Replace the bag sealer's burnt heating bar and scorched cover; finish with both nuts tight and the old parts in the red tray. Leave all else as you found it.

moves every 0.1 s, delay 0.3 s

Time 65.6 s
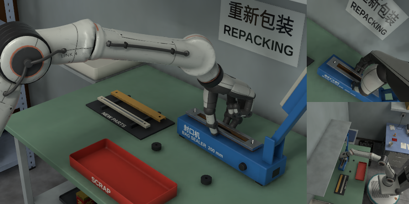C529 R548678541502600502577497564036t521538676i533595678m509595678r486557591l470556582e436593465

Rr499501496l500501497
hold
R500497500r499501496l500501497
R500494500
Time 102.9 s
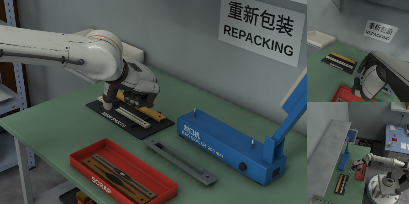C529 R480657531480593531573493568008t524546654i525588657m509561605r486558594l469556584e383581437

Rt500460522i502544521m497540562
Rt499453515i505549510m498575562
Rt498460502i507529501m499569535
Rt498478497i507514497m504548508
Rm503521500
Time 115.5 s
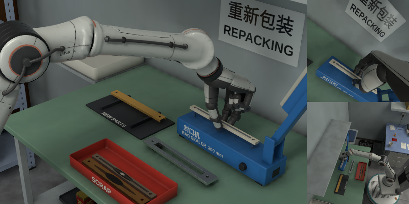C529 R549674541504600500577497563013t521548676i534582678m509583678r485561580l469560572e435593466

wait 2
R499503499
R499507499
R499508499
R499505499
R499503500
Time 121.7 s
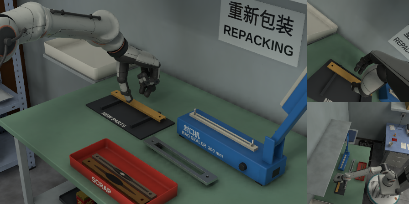C529 R487682596502600501575497566041t521535676i534598678m509598678r486557594l469556584e416592482

R500513498
R500511499
R500508499
R500504499
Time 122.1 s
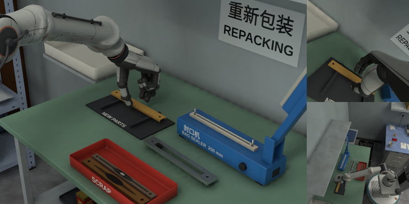C529 R487687596502600501575498566041t521535676i534598678m509598678r486557594l469556584e417592482

hold
hold
Rt500502500i500498500m500497500
Rt500504500i500496500m500495500
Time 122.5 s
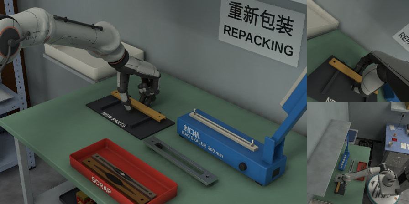C529 R487691596502600501575498566041t521535676i534598678m509598678r486557594l469556584e417593484

Rt500504500i500496500m500495500
Rt500504500i500496500m500494500
Rt500503500i500496500m500494500
Rt500503500i500496500m500494500
Rt500503500i500496500m500494499
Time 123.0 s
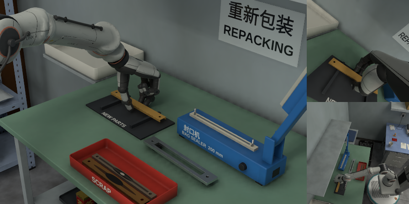C529 R487690596502600501575498566033t521539676i534594678m509593678r486557594l469556584e417593484

Rt500499500i500496500m500499499
Ri500496500
Ri500495500
Rt500501500i499500500
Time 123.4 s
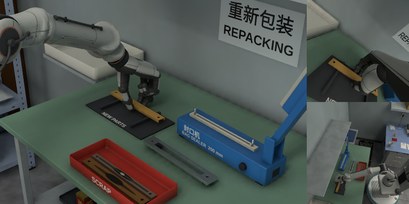C529 R487690596502600501575498566025t522541677i534589678m509587678r486557594l469556584e417593484

Rt500507499i499499500m500498500r500500499l501500499
Rt501511498i499498499m500496499r500500496l501500496
Rt501512497i500495498m500495498
Rr500500496l501501496
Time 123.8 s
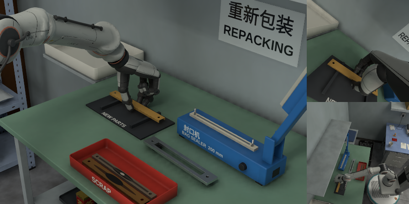C529 R487690596502600501575498566026t521540677i533586678m509587677r486557594l469556584e417593483

Ri499494498m500494498r500500496l501501496
Rr500500496
Rt501511498r500501496l500501497
Rr500501496l500501497
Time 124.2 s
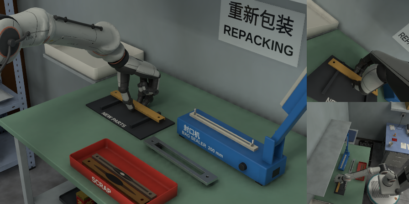C529 R487690596502600501575498566023t521543676i534586678m509587677r486557589l470557580e417593484

R500497499
R500489498r499501496l500501497
R502479497
R510473491
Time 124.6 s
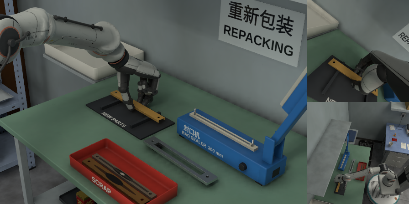C529 R487690596502600501575498566022t521543677i533586678m509586678r486558583l470558575e417593483

R519473483m499494498r500502498l500501499
R529479473
R537482466
R540486463r499502499
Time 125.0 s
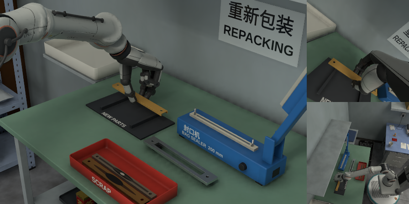C529 R490682593502600501575498566022t521543677i533586678m509586678r486558581l469559573e417592481

R541485464
R539486465500501500500
R539486464500501500500
R541485463
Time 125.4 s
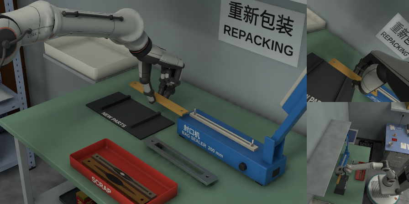C529 R506674579502600502575498566022t521542677i533586678m509586678r486561579l469560572e419589474

R541485464
R540486464
R539486464499501500500
R538486465
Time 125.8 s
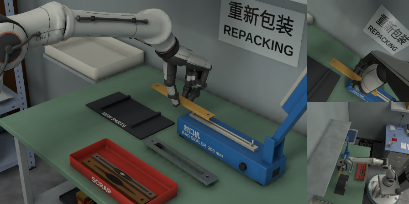C529 R526668562501600502576498565022t521542677i533586678m509586678r485561579l469560572e425589469

R536488468
R529498474
R522509480
R512519488
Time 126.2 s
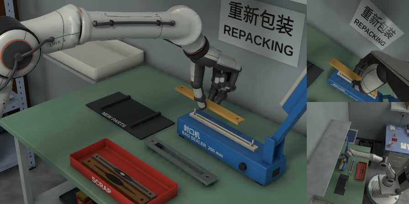C529 R543662547501600501576498565022t521542677i533586678m509586678r485561579l469560572e433592466

R503522495
R499518499
R499512500
R499506500
